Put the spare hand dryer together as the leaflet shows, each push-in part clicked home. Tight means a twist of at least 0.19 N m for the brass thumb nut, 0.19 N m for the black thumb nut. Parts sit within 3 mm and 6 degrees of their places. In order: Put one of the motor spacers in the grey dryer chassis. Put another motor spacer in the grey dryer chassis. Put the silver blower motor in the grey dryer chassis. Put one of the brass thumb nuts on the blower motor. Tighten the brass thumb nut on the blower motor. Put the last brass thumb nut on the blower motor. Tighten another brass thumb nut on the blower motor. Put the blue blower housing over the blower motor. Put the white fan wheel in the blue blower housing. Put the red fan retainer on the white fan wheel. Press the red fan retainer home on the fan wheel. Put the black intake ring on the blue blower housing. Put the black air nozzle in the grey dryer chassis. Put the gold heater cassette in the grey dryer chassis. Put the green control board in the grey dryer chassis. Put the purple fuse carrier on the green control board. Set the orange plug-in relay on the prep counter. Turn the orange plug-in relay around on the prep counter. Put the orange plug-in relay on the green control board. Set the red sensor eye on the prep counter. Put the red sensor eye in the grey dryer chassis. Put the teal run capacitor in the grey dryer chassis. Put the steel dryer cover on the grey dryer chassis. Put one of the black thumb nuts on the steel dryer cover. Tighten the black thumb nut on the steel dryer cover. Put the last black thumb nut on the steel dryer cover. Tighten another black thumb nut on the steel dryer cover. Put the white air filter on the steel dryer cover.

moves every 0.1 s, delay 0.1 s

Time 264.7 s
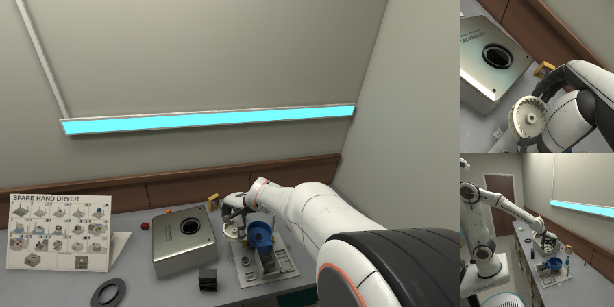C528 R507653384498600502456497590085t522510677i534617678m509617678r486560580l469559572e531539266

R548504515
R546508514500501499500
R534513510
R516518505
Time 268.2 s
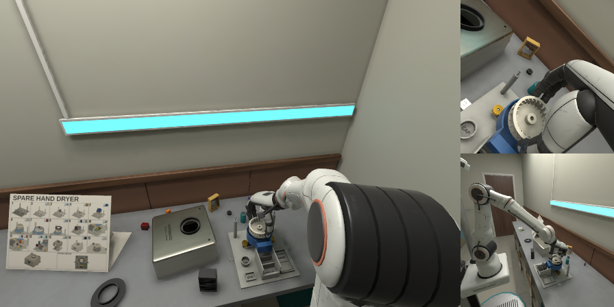C528 R531661394500600501456499590085t521510677i534616678m509616678r486560580l469559572e534541281

R501508499
R501506499
R500505499
R500505499
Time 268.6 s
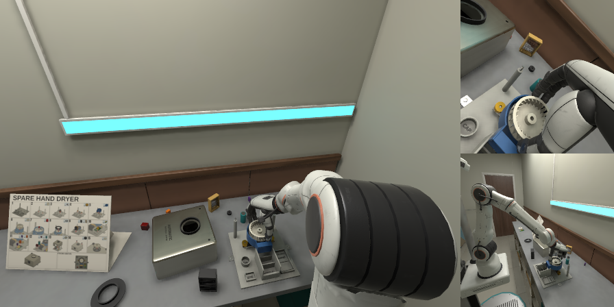C528 R531665394500600501456499590085t522510677i534616678m509616678r486560580l469559572e534541283

hold
hold
R500499499
R500493499
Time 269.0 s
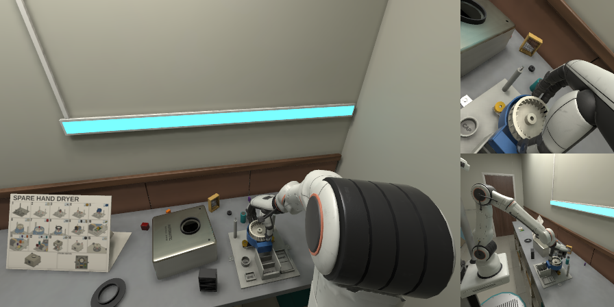C528 R531665394500600501456499590085t522510677i534616678m509616678r486560580l469559572e534541283

R500488500
R500486500
R501491499
hold
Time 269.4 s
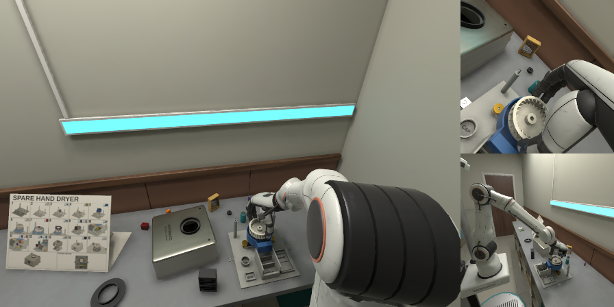C528 R531660394500600501456499590085t522510677i534616678m509616678r486560580l469559572e534541280

hold
hold
R499505500
R499510499
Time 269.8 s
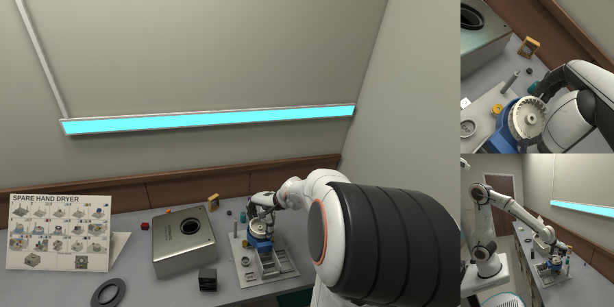C528 R531661394500600501456499590085t522510677i534616678m509616678r486560580l469559572e534541281

R499511499
R500507499
R500505499
R500505499
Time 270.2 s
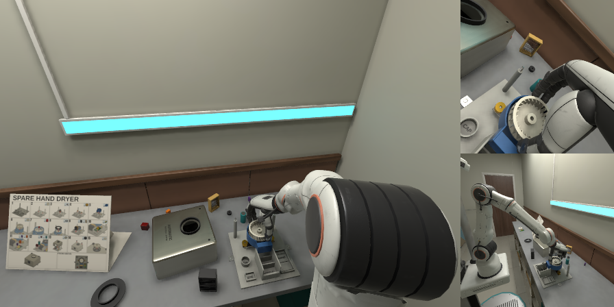C528 R531665394500600501456499590085t522510677i534616678m509616678r486560580l469559572e534541283

R500505499500500501500
hold
hold
R500499499
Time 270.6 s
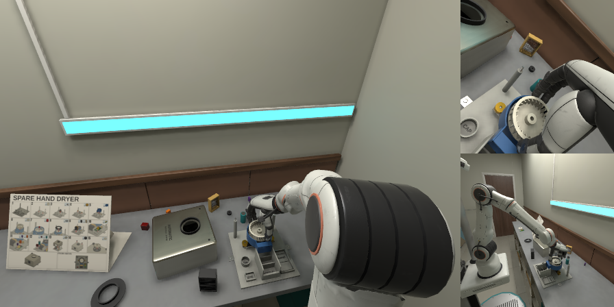C528 R531665394499600501456499590085t522509677i534616678m509616678r486560580l469559572e534542284

R500493500
R500487500
R500486500
R500491500
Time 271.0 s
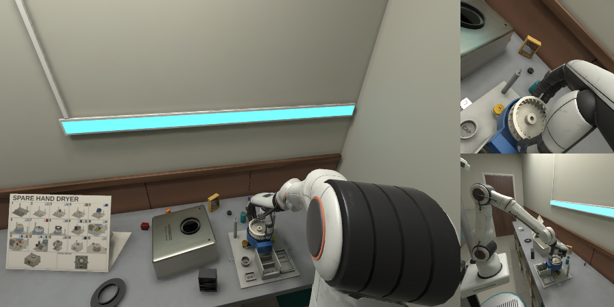C528 R531661394499600501456499590085t522510677i534616678m509616678r486560580l469559572e534541282

hold
hold
hold
R501505498
R501511497
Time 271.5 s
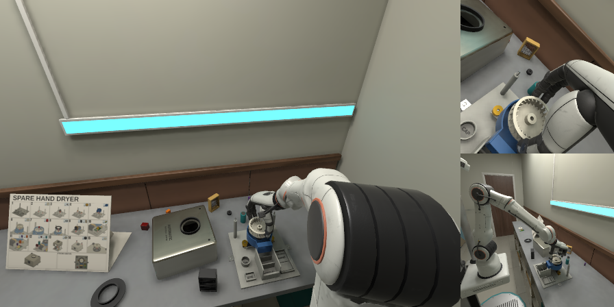C528 R531660394499600501456499590085t522510677i534616678m509616678r486560580l469559572e534541281

R501511498
R500507499
R500506499
R500506499
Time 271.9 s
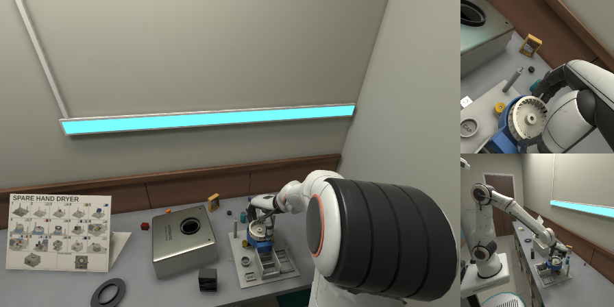C528 R531664394499600501456499590085t521510677i534616678m509616678r486560580l469559572e534541283

R500505499
hold
hold
R500503499t500506500i499498500m500498500
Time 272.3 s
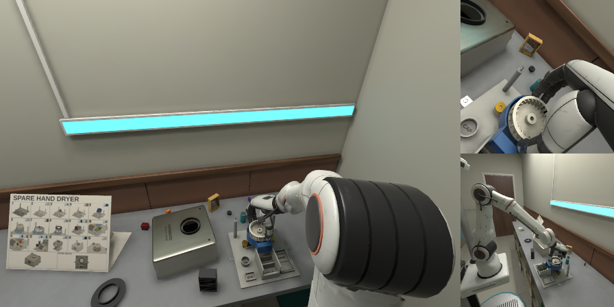C528 R531665394499600501456499590085t522509677i534616678m509616678r486560580l469559572e534541284

R500501499t499500500i500499500m500499500
Rt500499500i500501500m500501500
Rt500498500i500502500m500502500
Rt500498500i500503500m500503500
Rt500497500i500503500m500503500
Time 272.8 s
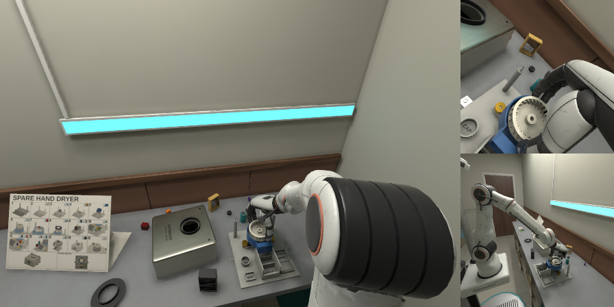C528 R531665394499600501456499590089t521507677i534618678m509617678r486560580l469559572e534541283

Rt500496500i500504500m500505500
hold
Rt501497500i500501500m500502500
R500499499t500499500
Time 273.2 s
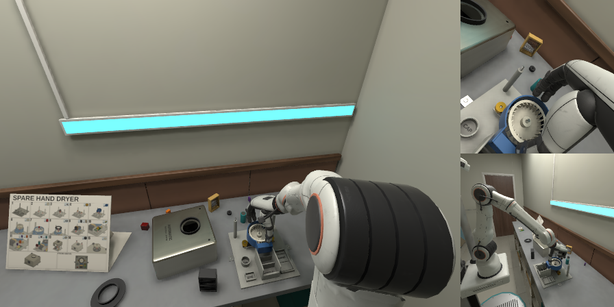C528 R531665394499600501456499590097t521504677i534622678m509622678r486560580l469559572e535541283

Rm500499500
hold
hold
R500495499
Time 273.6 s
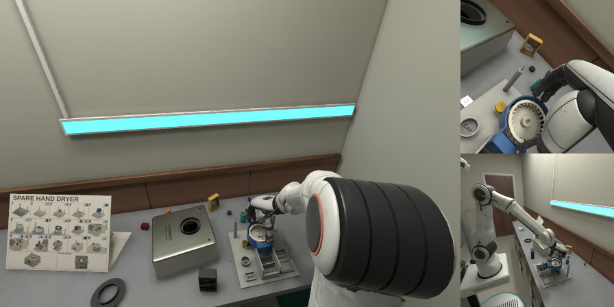C528 R531665394499600501456499590097t522503677i534622678m509621678r486560580l469559572e534541283

R500491499t500501500r501500500l499500500
R501492500i500502500m500502500r501499502l500499502
Rt500503500i500504500m500504500r501496504l499500504
Rt500504500i500503500r499498508l501499505
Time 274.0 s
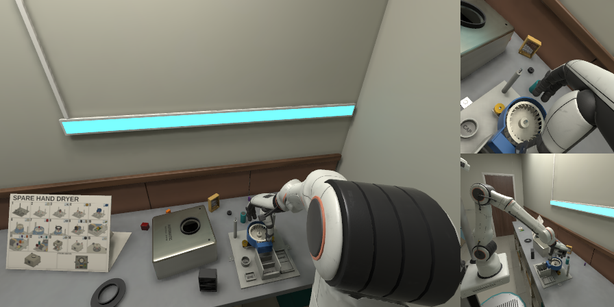C528 R531662394499600501456499590097t522504677i534623678m509622678r487559581l468559573e534541282

R500500499r499499506l502497508
R499498499i500498500m500497500r499500510l502497508
R498487500500501500500t500507500i500492500m500491500r500500507l501498506
R494477503500502500500t500512500i500489500m500488500
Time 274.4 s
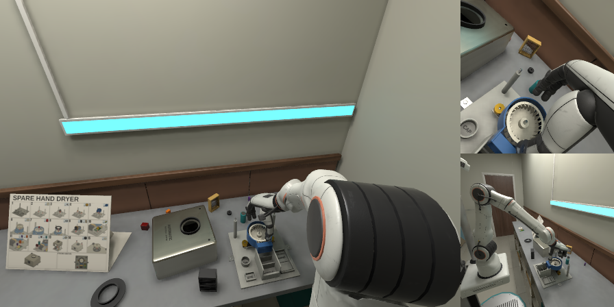C528 R531660394499600501456499590091t522509677i534622678m509621678r486557593l470556584e534541280

R483477511500506500500t499511500i500489500m500488500
R472483518500510499500t499511500i500488500m500488500
R468490520501511499500t500510500i500488500m500488500
R469494520501510500500t500509500i500487500m500488500
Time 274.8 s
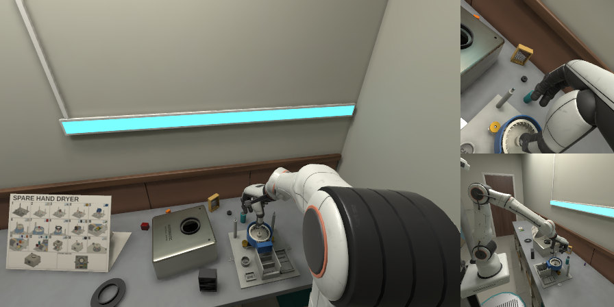C528 R522653399500600501466499594064t521522677i534608678m509607678r486557594l470555585e532540279

R471496517501509500500t500510500i500487500m500489500
R473496516502509500500t500510500i500489500m500490500
R474497515502509500500t500511500m500495500
R475497515501509500500t500502500i500498500m501500500
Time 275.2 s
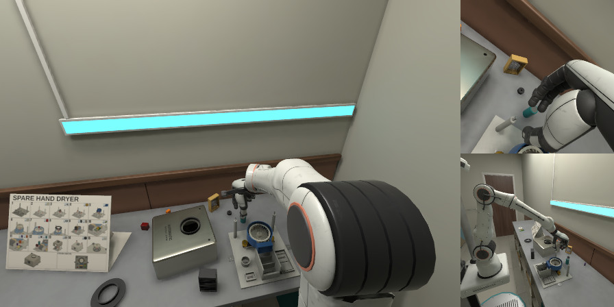C528 R509652408501600502482498598034t521536677i534591678m509592678r486557594l470555585e529541284

R474497516501509501500t500503499i499497499m500497499r500500499l500500499
R472496517501509501500t500502500i500499500m500498500r499500500l501500500
R469496519501511500500t500505500
R464496522501512500500t500504500
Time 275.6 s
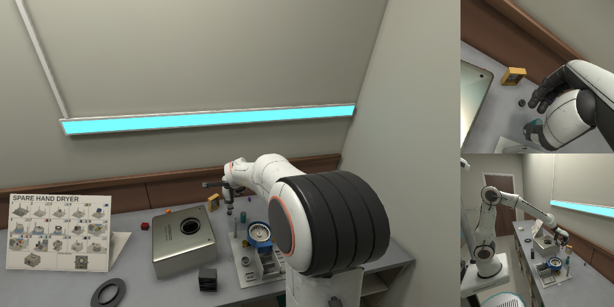C528 R496650416501600502497498600029t521540677i534590678m509590678r486557594l470555585e524544291

R459496525502514500500t500503499i500499499m500498499r500500499l500500499
R455496528502516499500t500501500i500500499m500500501r501500500l499500500
R454498529502516499500i500501500m500500501l500500501
R454502529502515500500r500500501l500500501
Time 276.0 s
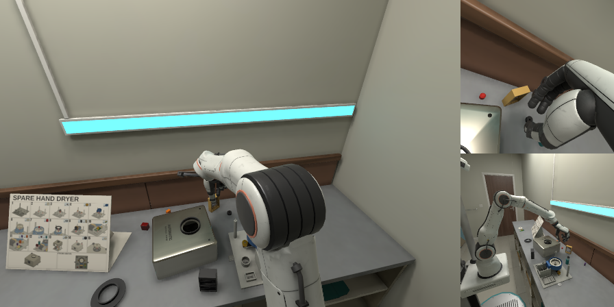C528 R479649427502600503517497599026t522542676i534589677m509590678r486557593l469555584e517548300

R457511527502515500500l501500500
R460521525502514500500
R467534521502511500500
R475543516501509501500
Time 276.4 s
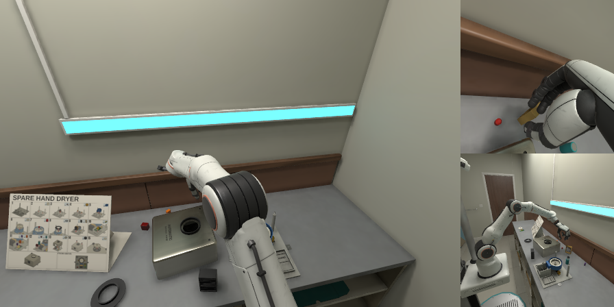C528 R461656439503600504538495592026t522542677i534590678m509590678r486557594l470555585e502562316

R485548509501506501500
R493547505
R497537501
R500524500501500501500
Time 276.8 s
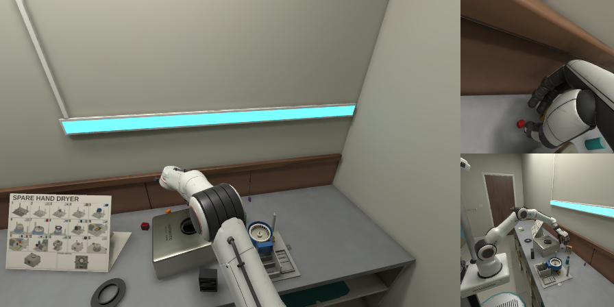C528 R454678443503600504545495589026t522542677i534590678m509590678r486557594l470555585e493578326

R502511499
hold
hold
R501499499
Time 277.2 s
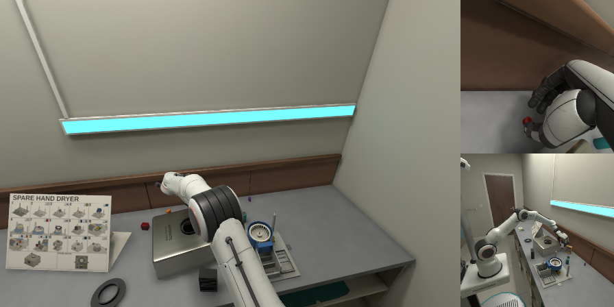C528 R454681443502600505545495589026t522542677i534590678m509590678r486557594l470555585e492579327

hold
hold
R502499499
hold
hold
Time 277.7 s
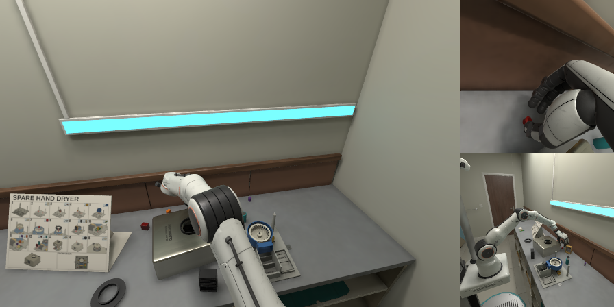C528 R454682443502600505545495589026t522542677i534590678m509590678r486557594l470555585e493579327

hold
R503505499
R505511499
R504513499500501500500
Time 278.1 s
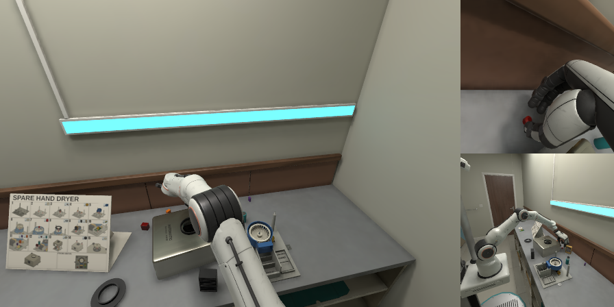C528 R455683443502600505545495589026t522542677i534590678m509590678r486557594l470555585e493579327

R502510499
R501509499
R501507499
R501503499
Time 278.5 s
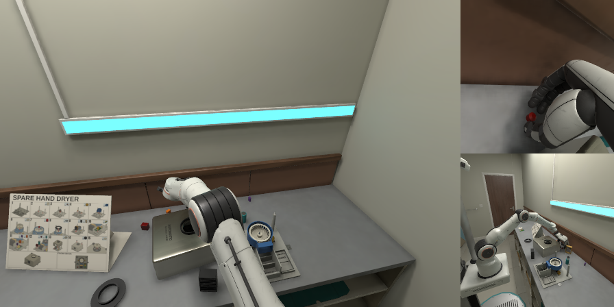C528 R455688443503600504546495589026t522542677i534590678m509590678r486557594l470555585e492581328

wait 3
R501499499
hold
hold
Rt500505500i500495500m500494499
hold
Rt500505500i500495500m500494500
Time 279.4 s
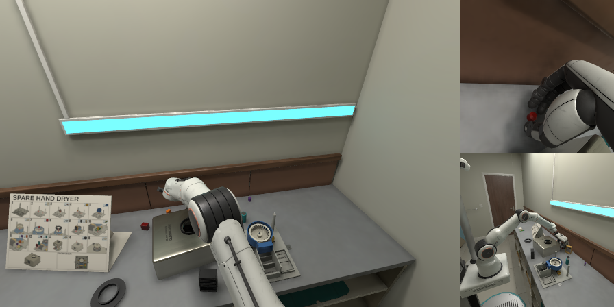C528 R455689443502600504546495589021t521545677i534588678m509586678r486557594l470555585e492581328

Rt500504500i500495500m500496500
Rt500504500i500495500m500495500
Rt500505500i500495500m500495500
Rt499500500i500495500m500501500
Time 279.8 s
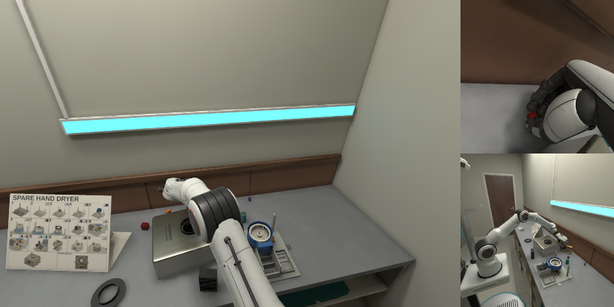C528 R455689443503600505546495589011t522549677i534582678m509581678r486557594l470555585e492581328

Rt500502500i500499500m500499500
Rt500506498i499498499m500497498r500500499l500500499
Rt501510497i499498498m500495498r500500496l500500496
Ri499497498r500500496l501500496
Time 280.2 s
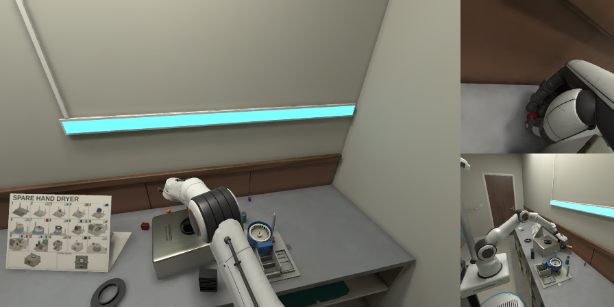C528 R455689443503600505546495589009t521550677i534580678m509580678r486557593l470555584e492581328

Rt501508498r500500496l501501496
Rt500507498i499496499r500500496l501501496
Rr500500496
Rr500501496l500501497
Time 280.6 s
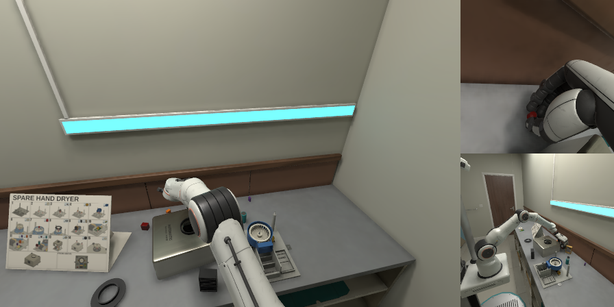C528 R455689443503600505546495589008t522551677i534580678m509580678r486557587l470556578e492581328

R501495499r500501496l500501497
R501489499
R502478499r499501497l500501497
R502466499
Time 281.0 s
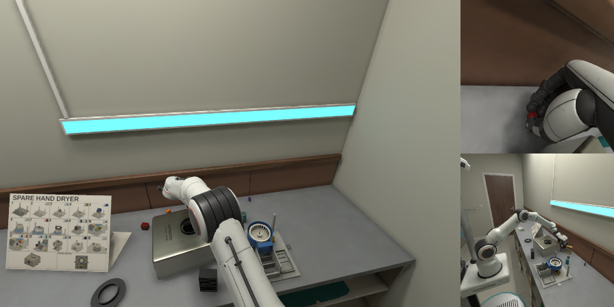C528 R455686443503600505546495589008t522551677i534580678m509580678r486558583l470557575e492580328

R505455498r500502498l500501498
R510450494t501508498i499496499m500495498r500502498l500501499
R517449489t501509498i499495499
R525452484t501510497r499502499
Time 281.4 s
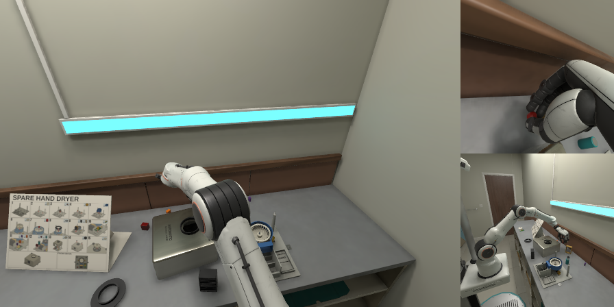C528 R458666441502600505546494589008t522551677i534580678m509580678r486560580l469559573e496572323

R533462479i499495498m499494498
R539471475r500501499
R544481471
R546490470
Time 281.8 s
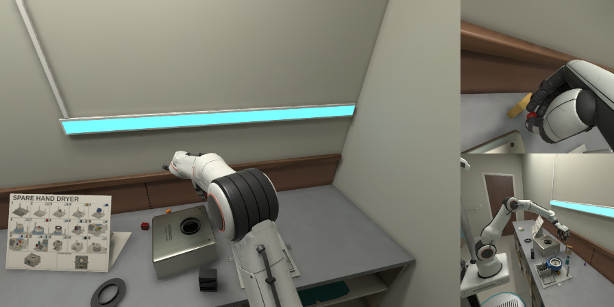C528 R472651432502600506545494589007t522551677i534580678m509579678r486561580l469559573e505557311

R547496469
R548498469
R547499469
R547500469499500499500
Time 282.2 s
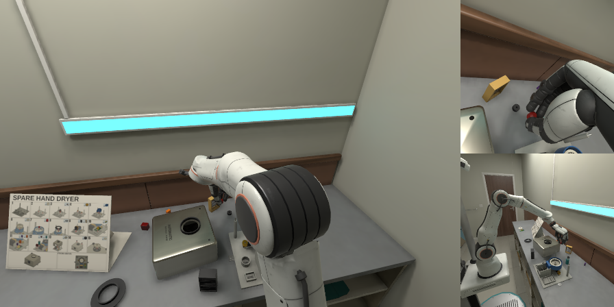C528 R493649418502600506546494589007t522551677i534580678m509579678r486561580l469559573e517547297

R547499469
R546499469
R547499469
R547500469
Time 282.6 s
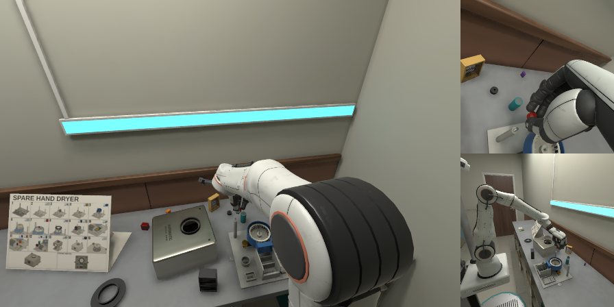C528 R516649403502600505545494589007t522551677i534580678m509579678r486561580l469559573e527541279

R542507472
R535519476
R524527484
R511526493
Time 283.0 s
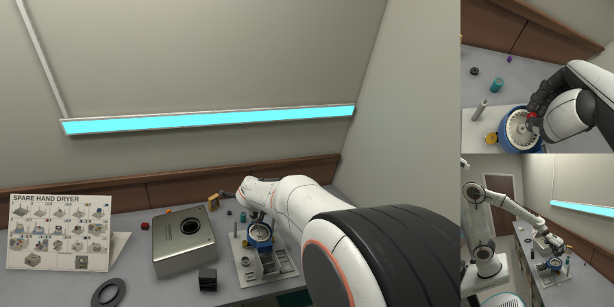C528 R531656393502600505545494589007t522551677i534580678m509579678r486561580l469559573e530540271

R502518498
hold
Rt500508498i499496499m500496498
R500499500500500500500t500507498i499497499
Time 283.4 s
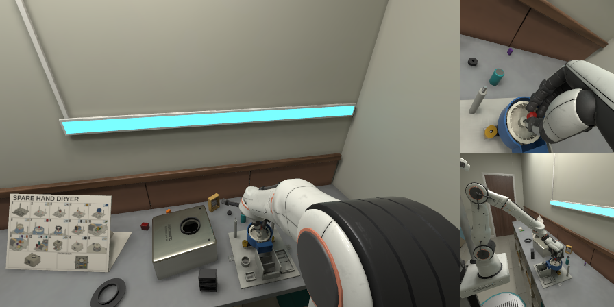C528 R531661393503600505545495589007t522551677i534580678m509579678r486561580l469559573e530540274

hold
hold
Rm500497498
R501500499
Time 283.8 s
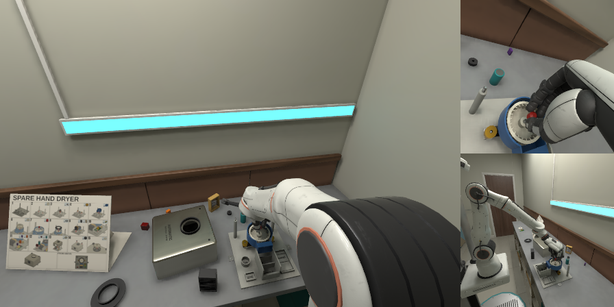C528 R531661393503600505545495589008t522550677i534580678m509580678r486561580l469559573e530540274

R502507500499500499500
R502514500499500498500
R501514500499500498500
R500509500
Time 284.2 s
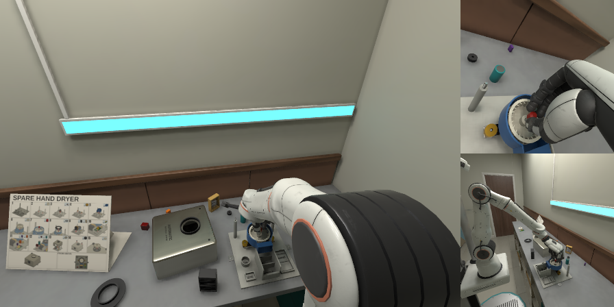C528 R532665393505600503545495589008t522550677i534580678m509580678r486561580l469559573e529540277

R500508500
R500508499
R501506499
hold
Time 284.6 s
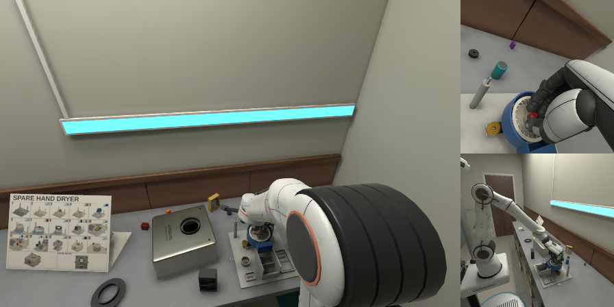C528 R532669393505600503545495589008t521550677i534580678m509580677r486561580l469559573e529541280

Rt500509497i499496499m500496499
Rt500510497
Rt500508498i500497499m500497499
Rt500503500i500499500m500499500
Rt500499500i500501500m500501500
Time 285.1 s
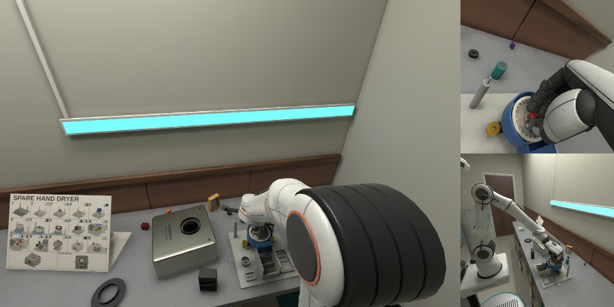C528 R532669393505600503545495589008t521550677i534579678m509579677r486561580l469559573e529541280

Rt500499500i500502500m500502500
Rt500498500i500503500m500503500
hold
hold
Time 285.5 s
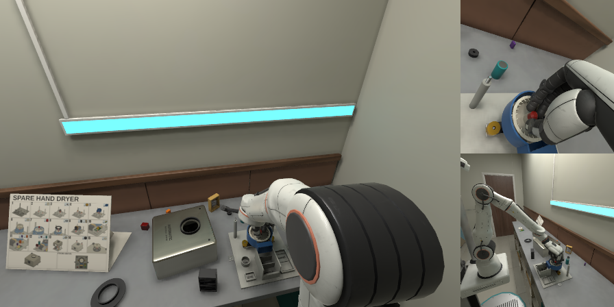C528 R532669393505600503545495589013t521547677i534582678m509582677r486561580l469559573e529541280

hold
Ri500502500m500502500r500500504l500500503
Rt500501500r500499506l500499505
Rm500502500r500497510l501498505
Rl501497507
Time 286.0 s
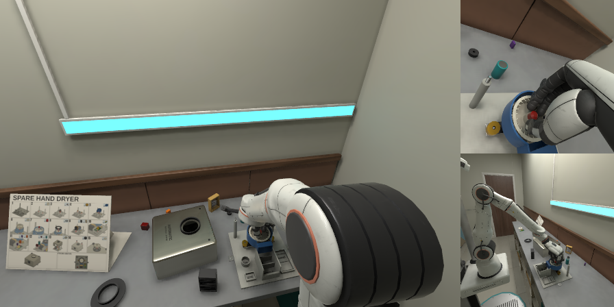C528 R532669393505600503545495589016t521547677i534584678m509584678r486560585l469558577e529541280

Rr500500503
R500498499r500500503l501499504
R500492499r500499502
R500486499
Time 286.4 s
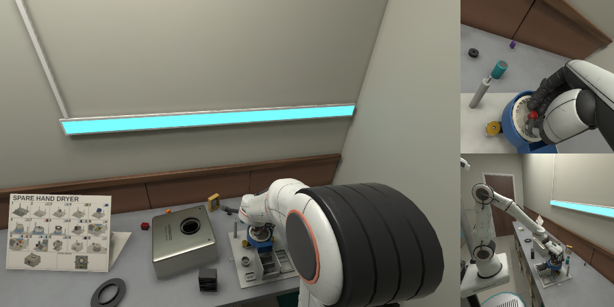C528 R532669393505600503545495589016t521548677i534585678m509585678r486558591l470556583e529541279

R501485496r500499501l500500501
R501488492501500501500r500500501
R502493488501500502500r500500501
R502497486501500502500
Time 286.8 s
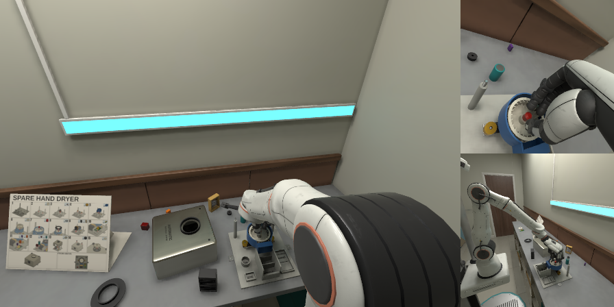C528 R532664391505600504545494589015t521548677i534585678m509585678r486557593l469556584e529540274

R501498492
R500499497500500501500
hold
Rl501500501
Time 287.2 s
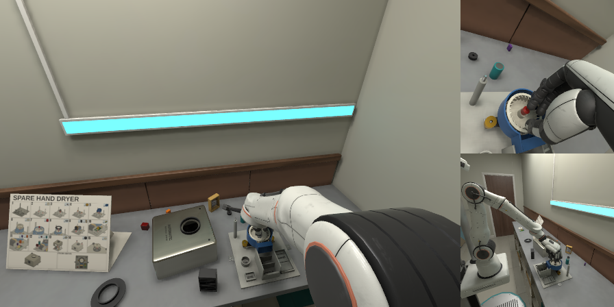C528 R532663388502600505545494589015t521548677i534585678m509585678r486557593l469556584e530540270

hold
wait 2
R500500500
hold
hold
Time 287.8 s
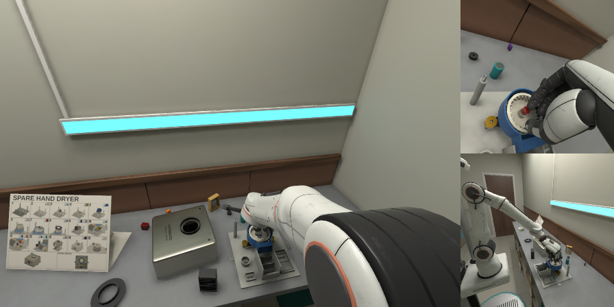C528 R532663388502600505545495589015t521548677i534585678m509585678r486557593l470556585e530540270

hold
R501503499
R502506499
R502508500
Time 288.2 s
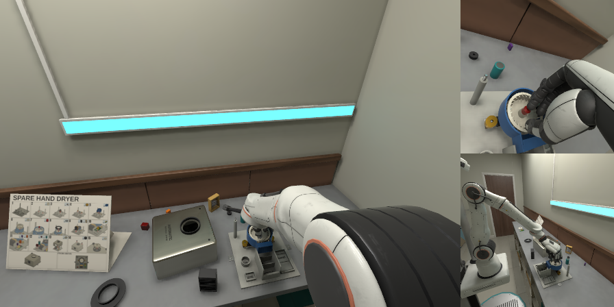C528 R532664388502600505545495589015t521548677i534585678m509585678r486557593l470556585e530540271

R501508501
R501510500
R501513500i500503501
R500516500i501505502
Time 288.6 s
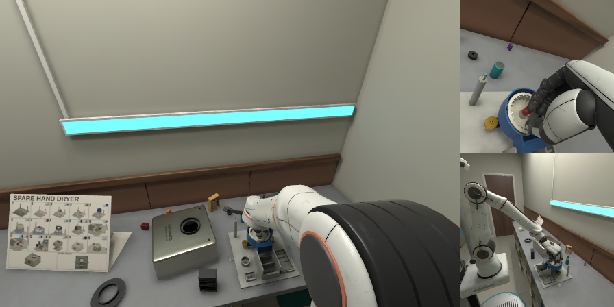C528 R533666389502600506545493589013t521548677i533580676m509585678r486557593l470556585e530540273

R500518499i501508503
R500518497i502510504
Ri503513505
Ri503515505
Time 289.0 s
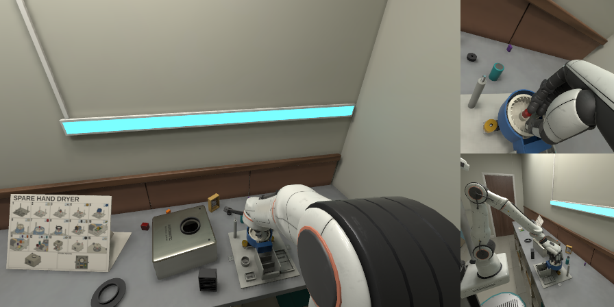C528 R533666391502600508546492589012t521548677i532577675m509585678r486557593l470556585e530540275

Ri503516506
Ri504518506
R499513496i504520506
R499508495i504521506
R499503495i504521506
